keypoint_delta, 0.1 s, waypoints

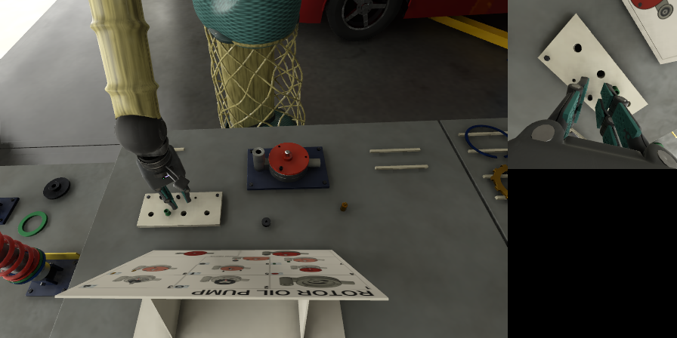R -225 579 347, 0 100 0, -86 0 -51, 24. Base. Camera 632, -5 81 59, 100 6 0

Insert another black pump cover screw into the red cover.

R499506499 B500500501
